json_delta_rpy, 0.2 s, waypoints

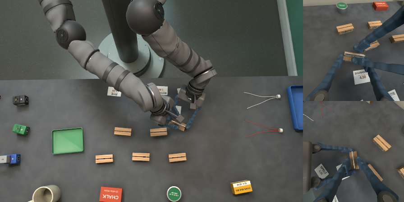R 613 274 58, 20 45 -87, 91 -41 0, 20. L 601 290 24, 59 -26 -77, -41 -91 0, 68. Camera 754 169 1050, -22 0 -97, -1 100 0

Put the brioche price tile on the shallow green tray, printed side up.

{"right": {"position": {"x": 2.5, "y": 3.4, "z": -9.6}, "rotation": {"roll": 0.0, "pitch": -0.3, "yaw": -0.1}}, "left": {"position": {"x": -0.1, "y": -0.1, "z": -0.7}, "rotation": {"roll": 0.2, "pitch": 0.1, "yaw": 0.0}, "grip": 0.47}}
